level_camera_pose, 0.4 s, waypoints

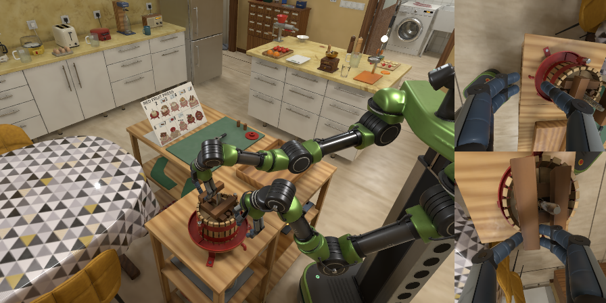R -70 819 809, 8 100 -5, 74 -9 -67, 22, tips 0 -19 145, 12 20 146, -12 20 146. L 81 801 634, -15 99 3, -74 -13 66, 34, tips 0 26 145, 12 -25 147, -12 -25 147. Base. Camera 1844, 1 60 80, 100 -2 0
R482705452508600495574491433022t500500500i500500500m500500500 L520700408485599503426487566034t500500500i500500500m500500500 B500500500

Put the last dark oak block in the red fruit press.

R484707452506600497574494433007t500524489i500478491m500481493
